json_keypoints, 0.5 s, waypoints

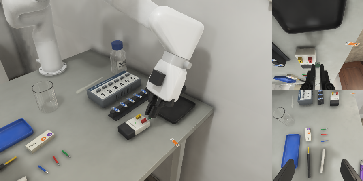R 464 -132 978, -3 57 -82, 97 -17 -15, 89. L 655 252 858, -14 -48 -86, 96 -30 1, 9. Camera 910 -198 1298, -47 67 -58, 83 56 -2
{"right": {"points": [467.0, -200.2, 1076.3, 410.6, -122.8, 985.8, 516.7, -141.4, 969.3]}, "left": {"points": [672.6, 310.0, 962.0, 669.0, 247.9, 858.4, 641.4, 256.4, 858.2]}}

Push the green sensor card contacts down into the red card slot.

{"right": {"points": [466.9, -200.2, 1076.4, 410.6, -122.8, 985.9, 516.7, -141.5, 969.5]}, "left": {"points": [650.5, 305.9, 954.9, 648.3, 244.0, 851.1, 620.4, 252.1, 851.0]}}
